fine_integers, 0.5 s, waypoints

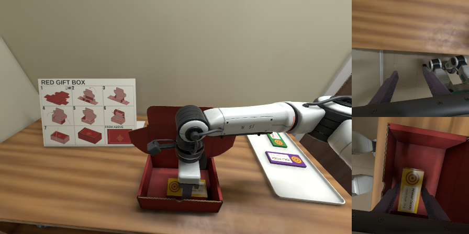R 366 -73 27, 0 0 -100, 98 -18 0, 65. L 298 379 171, 0 0 -100, 0 -100 0, 70. Base. Camera 157 -12 451, 81 -11 -57, -14 -99 0
36596,-7336,2677,24149,20072,-6,6451,29791,37920,17144,31407,10,20,7000,0,0,0

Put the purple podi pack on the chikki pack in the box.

36567,-7324,5520,24148,20066,25,6426,29828,37864,17139,31408,8,18,7000,11,1,4
